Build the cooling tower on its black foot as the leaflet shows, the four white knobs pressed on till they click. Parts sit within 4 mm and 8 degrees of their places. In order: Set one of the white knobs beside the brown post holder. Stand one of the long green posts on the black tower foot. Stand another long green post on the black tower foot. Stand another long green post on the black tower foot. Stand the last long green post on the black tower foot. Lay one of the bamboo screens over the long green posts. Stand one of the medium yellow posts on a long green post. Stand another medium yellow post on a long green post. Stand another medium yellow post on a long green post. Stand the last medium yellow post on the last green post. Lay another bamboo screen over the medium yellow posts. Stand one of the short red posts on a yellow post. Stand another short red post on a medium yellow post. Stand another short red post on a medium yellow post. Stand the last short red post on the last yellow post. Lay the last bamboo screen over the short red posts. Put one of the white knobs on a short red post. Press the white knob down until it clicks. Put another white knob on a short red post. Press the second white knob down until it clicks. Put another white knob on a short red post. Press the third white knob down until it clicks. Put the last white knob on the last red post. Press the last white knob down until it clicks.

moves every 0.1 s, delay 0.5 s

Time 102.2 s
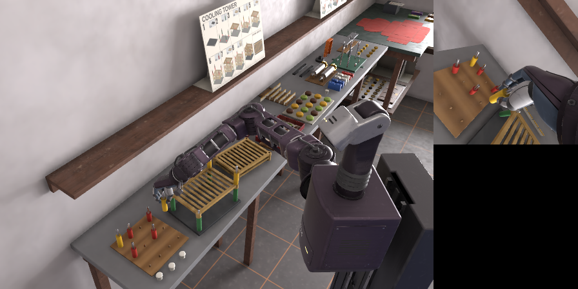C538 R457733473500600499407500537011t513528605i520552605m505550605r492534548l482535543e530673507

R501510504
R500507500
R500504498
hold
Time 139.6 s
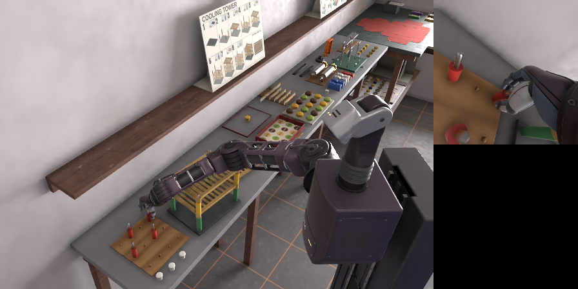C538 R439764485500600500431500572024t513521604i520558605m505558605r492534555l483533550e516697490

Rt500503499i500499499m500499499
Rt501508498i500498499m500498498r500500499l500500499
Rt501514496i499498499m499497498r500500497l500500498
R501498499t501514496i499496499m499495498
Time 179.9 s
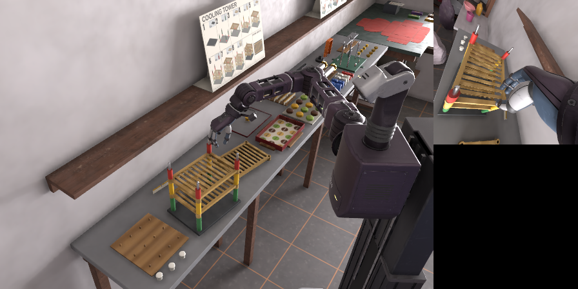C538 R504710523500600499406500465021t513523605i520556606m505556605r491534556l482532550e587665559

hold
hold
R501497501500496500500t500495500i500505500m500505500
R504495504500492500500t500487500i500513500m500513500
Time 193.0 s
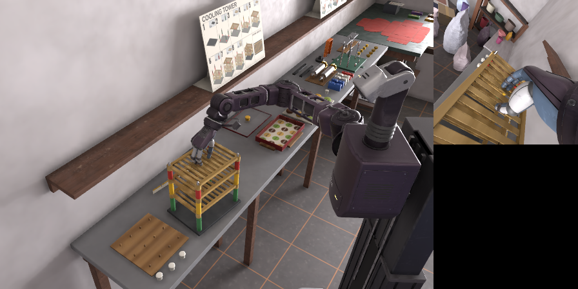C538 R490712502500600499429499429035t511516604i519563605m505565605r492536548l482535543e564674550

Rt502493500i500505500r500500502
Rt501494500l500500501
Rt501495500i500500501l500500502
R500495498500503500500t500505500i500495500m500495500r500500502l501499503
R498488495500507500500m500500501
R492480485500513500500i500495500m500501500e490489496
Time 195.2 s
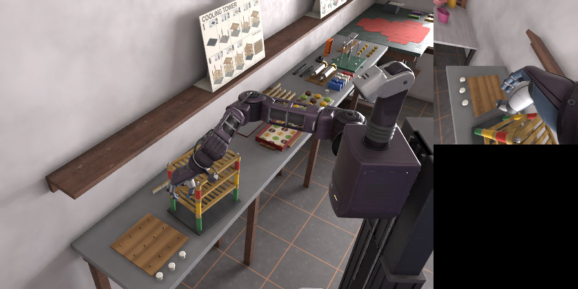C538 R474710452501600500400501498021t513525603i519557605m505559605r492534553l482533548e528667513

R501554499
R501541499
R502529499500501501500
R501518499
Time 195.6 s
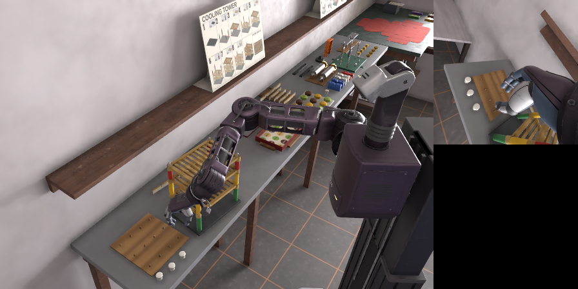C538 R472731445500600501400500510029t513519604i520561605m505560605r492534555l482533550e524666501

R501510500
R500504500
R501501499
hold
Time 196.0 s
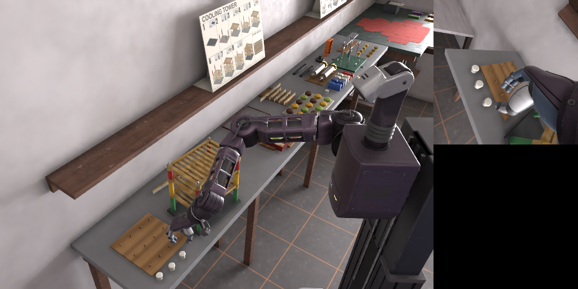C538 R472750445501600500401501510030t513518604i520561605m505560605r492534555l482533550e525680498

hold
R501510499
R501519499
R501525499
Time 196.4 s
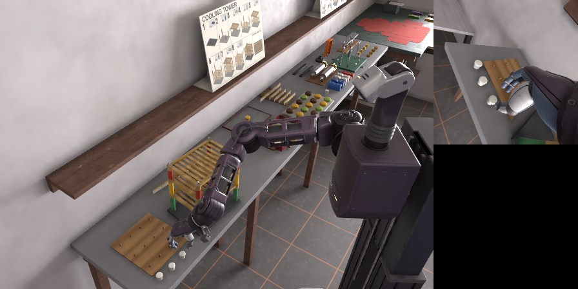C538 R472757445500600500401500511030t513518604i520561605m505560605r492534555l482533550e525684496

R500522499
R501520499
R501517499e502509492
R501510499
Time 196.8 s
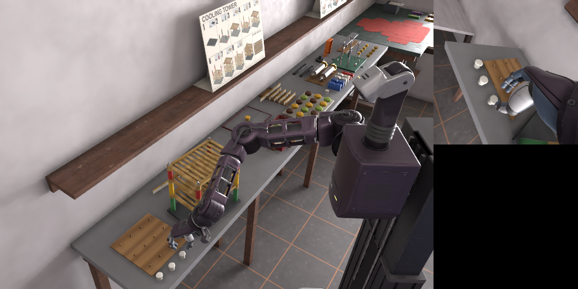C538 R472760445500600500401500511030t513518604i520561605m505560605r492534555l482533550e525684496

R501504499
hold
Rt500504500i500496500m500496500
hold
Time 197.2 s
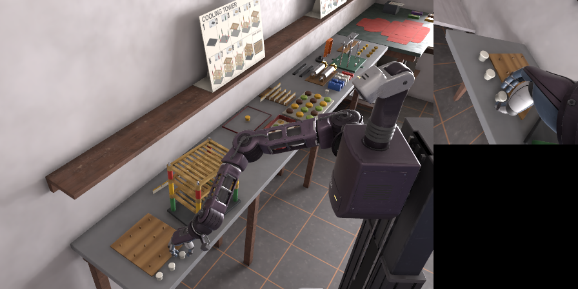C538 R472768445500600500401500511030t513518604i520561605m505560605r492534555l482533550e527690493

Ri500496500m500496500
Rt500503500i500496500m500496500
Rt500503500i500496500m500496500
Ri500496500m500496500
Rt500503500i500496500m500496500
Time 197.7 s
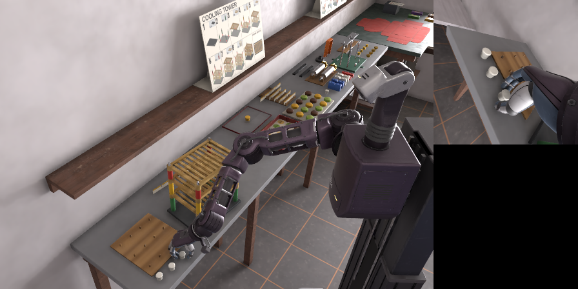C538 R472770445500600500401500511028t513519604i520560605m505559605r492534555l482533550e527692492

Rt500503500i500496500m500496500
Rt500503500i500496500m500495500
Rt500498500i500495500m500501500
Ri500495500m500501500
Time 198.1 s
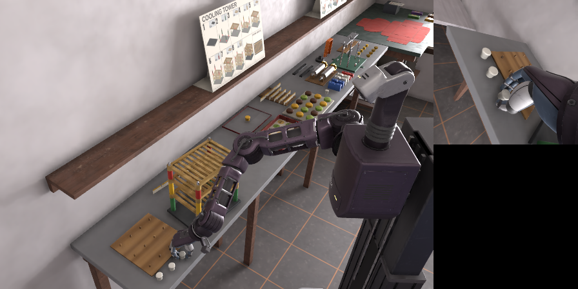C538 R472770445500600500401500511020t513523604i520555605m505555605r492534555l482533550e527692492

hold
Rt500507499i499500499m500496499
Rt501511498i499500499m500495498r500500498l501500498
R501498500t501509499m500496499
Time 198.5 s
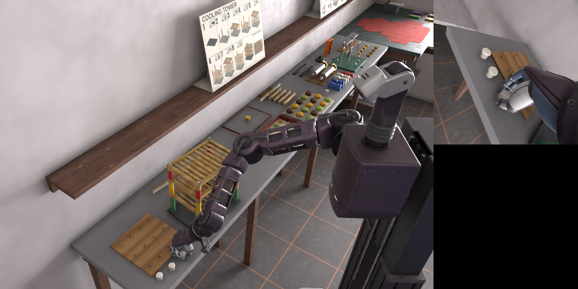C538 R472770445500600500401500511013t513525604i520550605m505551606r492534555l482533550e527692492

R501491500t501506499i500498499r500500497
R501480500t500506499i500496499m500495499l500500498
R501465500t500507498m500494498r500500498
R501452501t500508498i499496499r500500498l500500498e494468516
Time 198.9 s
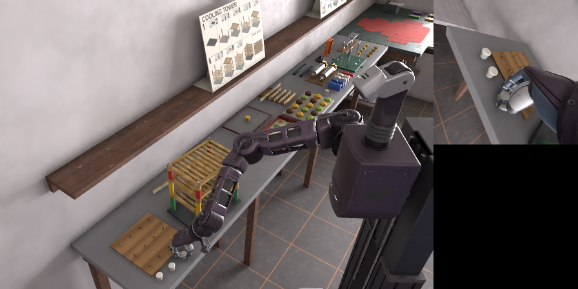C538 R472770445500600500401500511013t513523604i520547605m505551605r492534555l482533550e527692492

R502443504t500509497i499495498m499494497r500500498l501501498e494462518
R503440508t500511497m499493497r500500498e497459522
R504440512t500512497r500500498l500501498e501462525
R505441517i499495499m500492497r500500498e504464527
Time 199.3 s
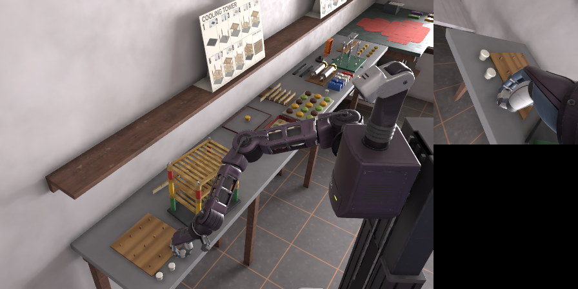C538 R472767445500600500401500511011t513526605i520549605m505550606r492534553l482533548e527690493

R507443521r500501498l500500498e507464529
R508444525t501512496l500501499
R509446529
R509450533e518466532
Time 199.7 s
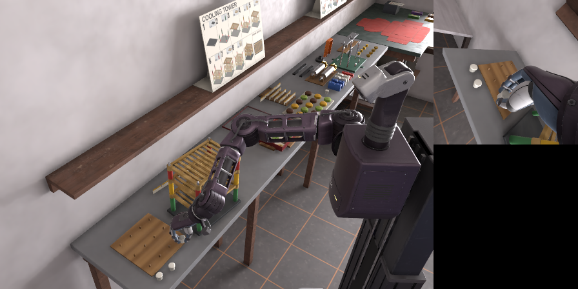C538 R472747447500600500401500511010t513526604i520547605m505550606r492534550l483534545e525677500

R510453537m499492496r499501499e522461531
R511456540e527465534
R513463545500502499500e530477536
R514472550500503499500e533488538
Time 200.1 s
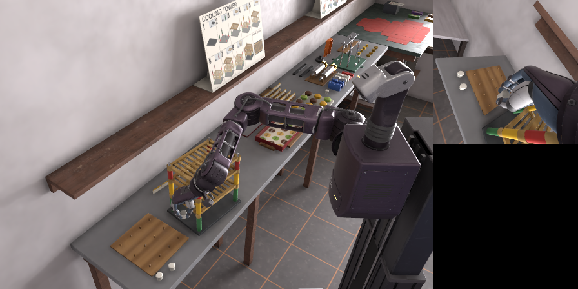C538 R474726455500600500401500511010t513526605i520547605m506550606r492534548l482534543e527663511

R514482554500505500500e535496538
R515490556501506500500e537502537
R515494557501506500500e538507535
R516496558500506500500e540508532
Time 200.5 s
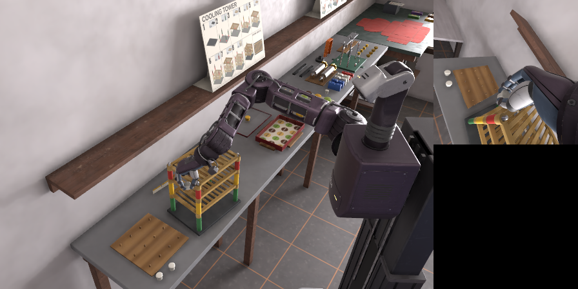C538 R478708469500600500401500511009t514526604i520547605m505549606r491535547l482535543e536650524

R515497558500505500500
R516498558500505500500
R515498557501504500500
R515499556501504500500
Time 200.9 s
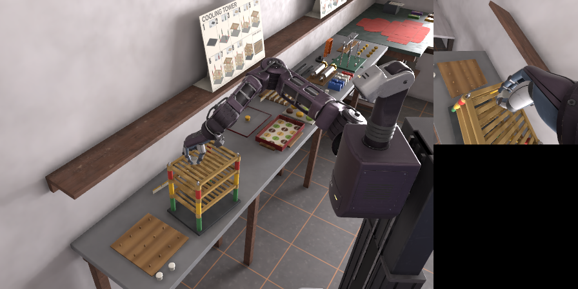C538 R483700489500600500401500517009t514526604i520547605m505549606r491535547l482535543e549647538

R513506547
R510512536500502499500t499511497r500501499l500500499
R506515520
R502514509501501500500
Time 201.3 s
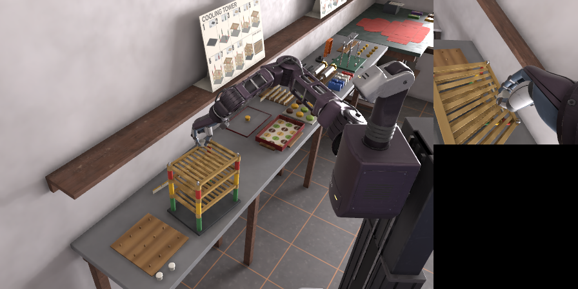C538 R489699511500600499403500523009t514526604i520547605m505549606r491535547l482535543e564651550

R500510501
R500507499
hold
hold
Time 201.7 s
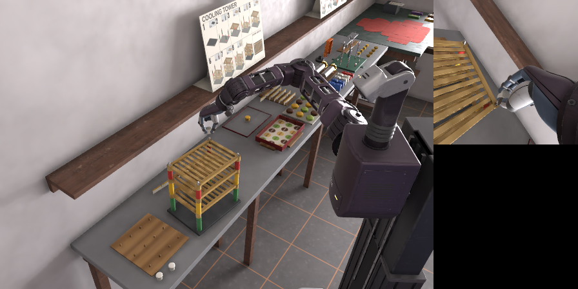C538 R494700530500600500404500527009t514526604i520547605m505549606r491536547l482535543e576656556

hold
hold
hold
hold
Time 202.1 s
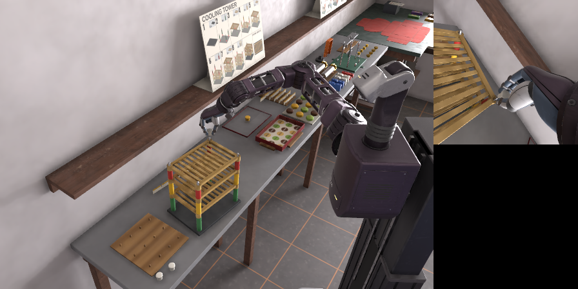C538 R494705533500600500404500528009t513526604i520547605m505549606r491536547l482535542e578658556

R500500498
hold
hold
R500499499
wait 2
R500501498
R500503498
R500505498
R500506499
R500506499
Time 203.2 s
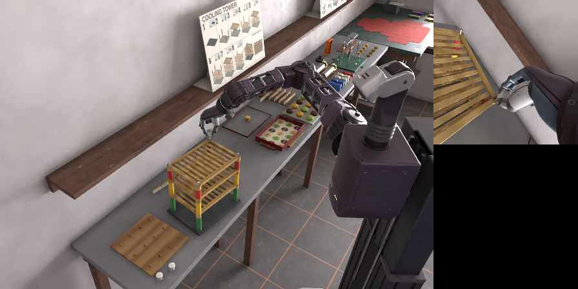C538 R494705533500600500404500528009t513526604i520547605m505549606r491536547l482535542e578658556

R500506499
R500507498
R501509498
R501506499
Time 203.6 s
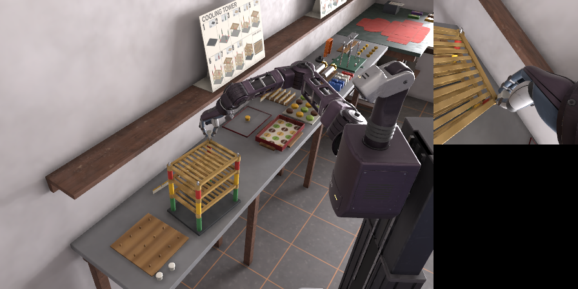C538 R494707533500600500404500528009t513526604i520547605m505549606r491536547l482535542e577658556

hold
hold
hold
hold
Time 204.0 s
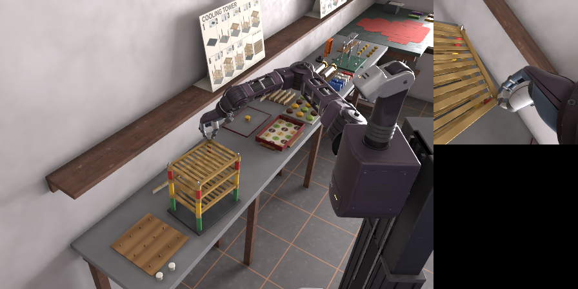C538 R494709532500600500404500528009t513526604i520547605m505549606r491536547l482535542e577659556

Rt500509497i499497498m500494497
Rt500503499i500499499m500498499
Rt500499500i500501500m500501500
Rt500497500i500503500m500503500
Rt500495500i500505500m500505500
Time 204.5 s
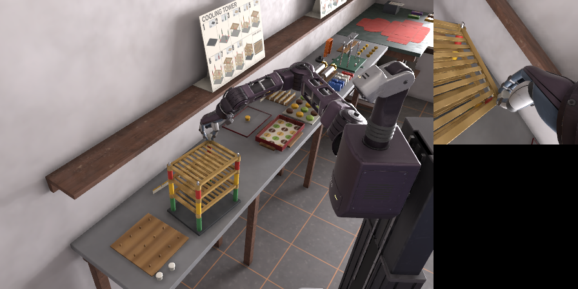C538 R494710533500600500404500528009t513526604i520547605m505549606r491536547l482535542e577659556

Rt500490500i500515500m500512500r500499503l501498502
Rt500494500i500512500m500509500l500498504
Rt500497500r500498506l500499503
Rt500501500i499502500m500501500r500499503l500499505
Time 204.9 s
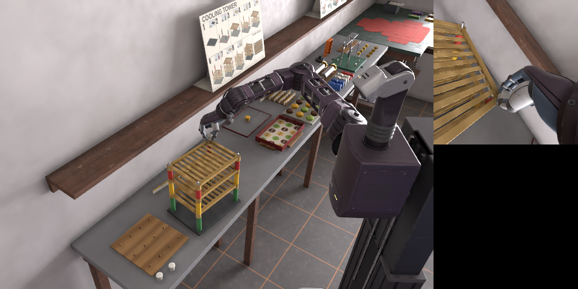C538 R494710533500600500404500528012t513524605i520548605m505551606r491536547l482535542e577659556

hold
Ri500499500r500500502
R500493499
R501487498l501500501
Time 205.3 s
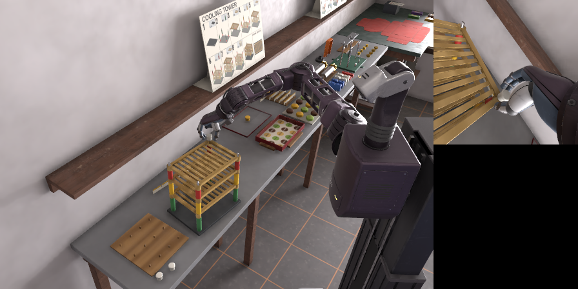C538 R494710533500600500404500528031t513517605i520560605m505561606r491535549l482533545e577660556

R504484498r500500502
R508486497
R512491497
R514496496r500500501
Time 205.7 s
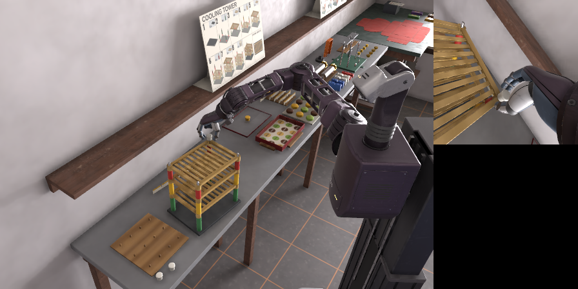C538 R494710533500600500404500528030t513518605i520561605m505561606r492534553l482532549e577660556

R510499497
hold
hold
hold
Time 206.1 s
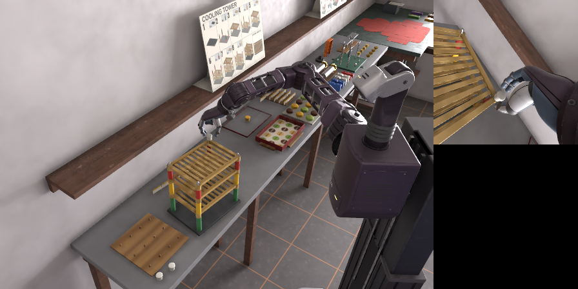C538 R495705532500600500404500528030t513518605i520560605m505561606r492534555l482532550e578659556

R502502499
R503505499
R503508499
R501509498
R501512498
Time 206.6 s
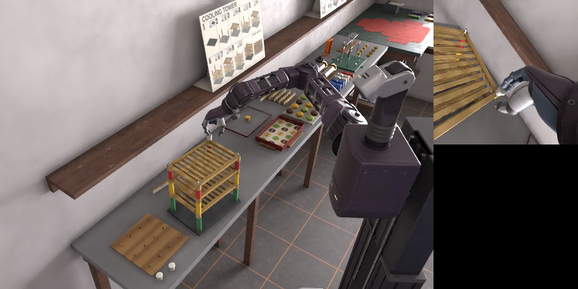C538 R498705531500600500404500528030t513518605i520560605m505561606r492534555l482532550e581659557

R500515499i500501501
R500518500499500498500
R501521500m501501501
hold
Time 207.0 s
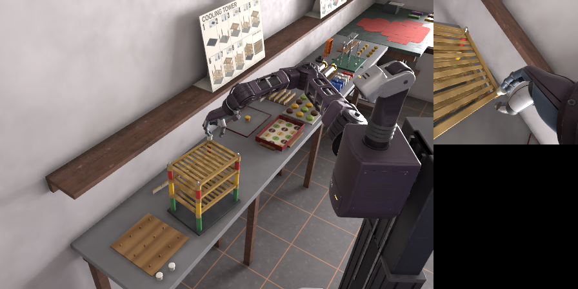C538 R499706531499600501404499528030t513518605i520560605m505560605r492534555l482532550e582660557

hold
Ri500502502m501501502
hold
Rm501502503
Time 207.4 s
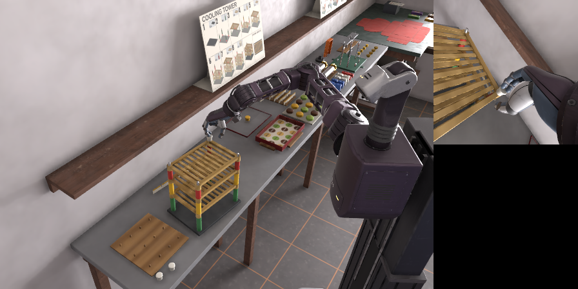C538 R499706531496600501404496528029t513518605i520560605m505560604r492534555l482532550e582660557

hold
hold
R501513500
R500505501i500503502m501503503
R497500501i500503501
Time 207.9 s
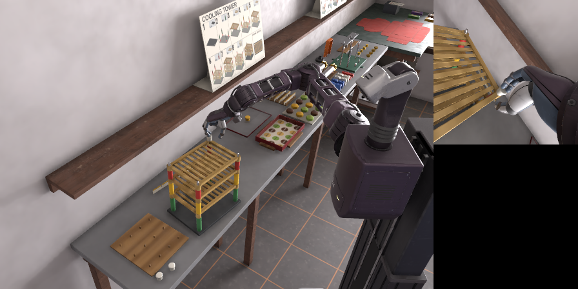C538 R499706531495600501404495527029t513518605i520560605m505560604r492534555l482532550e582661557

R493496501
R489497502e490493497
R486500502i500499499m500502500e487493496
R490506501i500498499m499499498
R496510500
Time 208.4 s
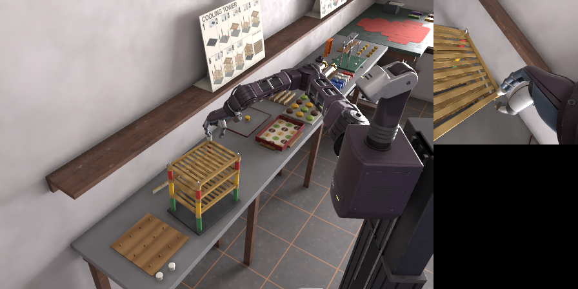C538 R499706531497600500404497528030t513518605i520561606m505561606r492534555l482532550e582661557

R500508499
hold
hold
Rt500505500i500495500m500495500
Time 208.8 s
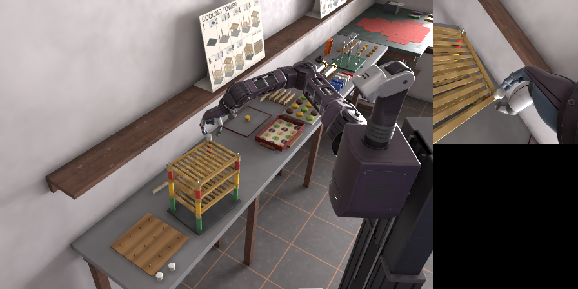C538 R495705533500600500404500528032t513518605i520563606m506562607r492534555l482532550e579659556

R500500499
Rt500505500i500494500m500495500
Rt500505500i500494500m500494500
Ri500494500m500495500
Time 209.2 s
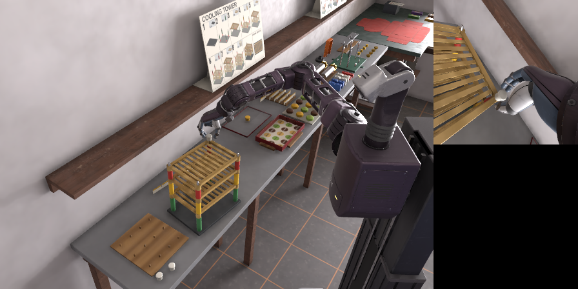C538 R494708533500600500404500528030t513518605i520561605m505561605r492534555l482532550e578659556

Rt500502500i500494500m500494500
Rt500504499i500498499m500499499
Rt500509497i499497498m500497498r500500498l500501499
Rt501514496i499496498m500496497l500500498
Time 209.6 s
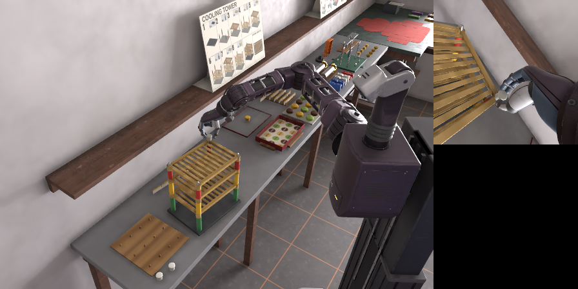C538 R494708533500600500404500528020t513523605i520555606m505556605r492534555l482532550e578659556

Ri499495498r500500497l501500498
Ri499493498m500494497l501500498
R501497499m500494498r500500498l501500498
R501494499r500500498l500500498
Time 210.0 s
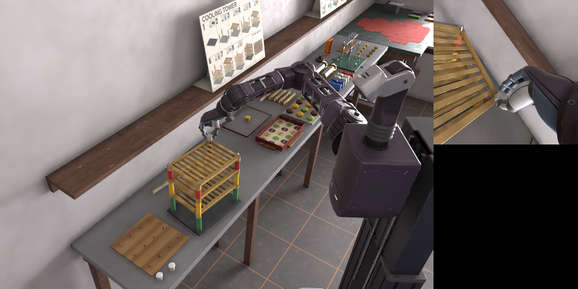C538 R494708533500600500404500528017t513523605i520552606m505553606r492534555l482532550e578659556

hold
Rr500500498l500500498
hold
R500499499r500500498l500501498
hold
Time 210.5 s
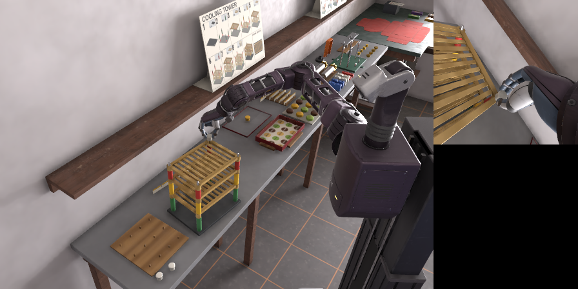C538 R494708533500600500404500528015t513525604i520553605m505554605r492534552l483533547e578659556

R500500499
R501504499r500501499l500501499
R501506499t501506498i499497499m500497499
Rt500499500i500500501m500499500r500500501l500500501
Rt500498500i500502500m500502500r500499501l500499501
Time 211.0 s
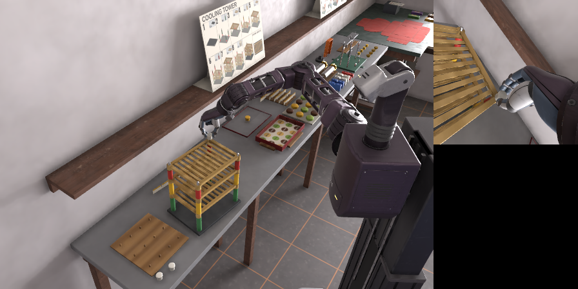C538 R494707533500600500404500528015t513525604i520552605m505554605r492534549l482533544e578659556

Rt500496500i500504500m500505500
Rt500494500i500508499m500507500r500500502l500500501
Rm500506500r500500503l501500503
R500500498t500497500i500504500m500503500l501499503
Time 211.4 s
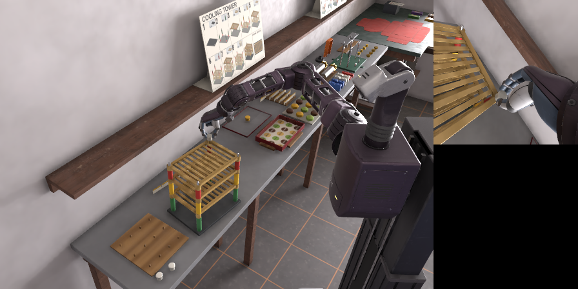C538 R494708533500600500404500528016t513525604i520553605m505554605r492534548l482534543e578659556

Rl500500501
R500492497r500500502l500500501
R499479495l500500501
R495473482l501499502
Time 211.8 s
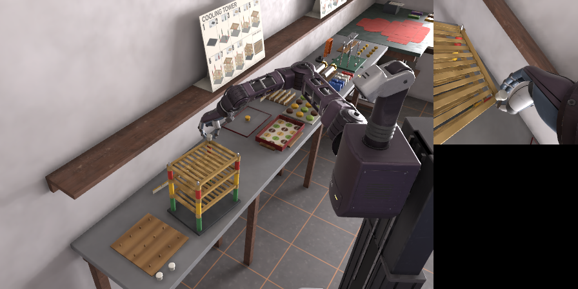C538 R494709533500600500404500528027t513520604i520558605m505559605r492534550l482533545e578659556

R489479463500498500500r500500502l500499502
R484490446500497500500e465485485
R482500439500497500500l500500501e459485480
R482504438500497500500l500501501e457487476
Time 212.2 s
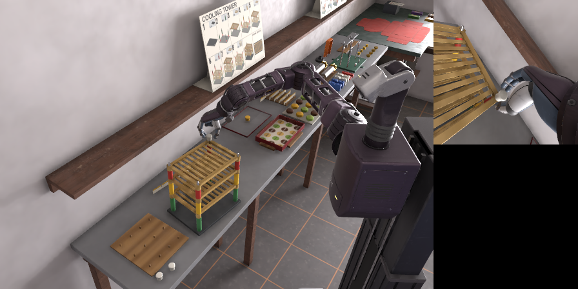C538 R494707532500600500404500528031t513518604i520561605m505561605r492533553l482533547e578659556

R482506438500496500500e456491472
R482507438500495500500e457493469
R482507439500495500500
R483506438500495500500
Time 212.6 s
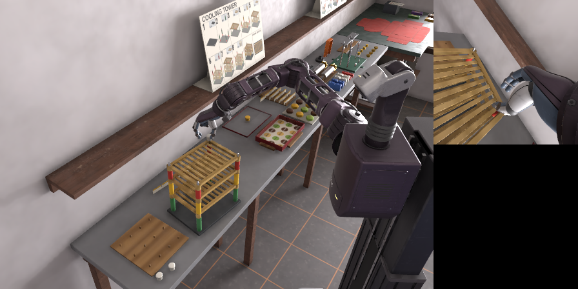C538 R490700518500600500403500525031t513518604i520561605m505561605r492533555l482532549e570655553

R483506438500494500500
R483508439500494501500e465501458
R483513440499495501500e467504455
R484519442e470509454
